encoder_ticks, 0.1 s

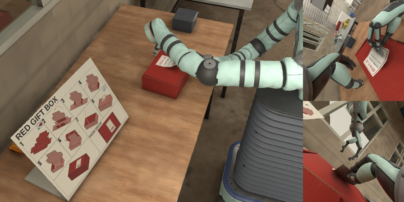R joints 37 8 -52 97 -33 -90 104, 549 -5 114, 80 -10 -60, 58 -13 80, 0, tips 13 34 104, 18 41 105, 3 43 105. L joints 85 31 -60 55 122 -72 -43, 642 19 161, 24 -3 -97, 3 100 -2, 39, tips 13 -13 104, 18 -66 105, 4 -65 106. Torso joints 220. Base. Camera 304 1119 1033, 22 -66 -72, -95 -32 0
2466,2144,1461,3155,1678,1023,3227,0,13,34,104,18,41,105,3,43,105,3019,2397,1369,2679,3434,1233,1560,39,13,-13,104,18,-66,105,4,-65,106,220,0,0,2048

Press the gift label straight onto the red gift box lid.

2466,2144,1461,3156,1679,1022,3226,0,15,51,96,16,26,98,4,37,102,3018,2397,1369,2679,3433,1234,1560,39,13,-13,105,17,-66,105,4,-65,106,220,0,0,2048
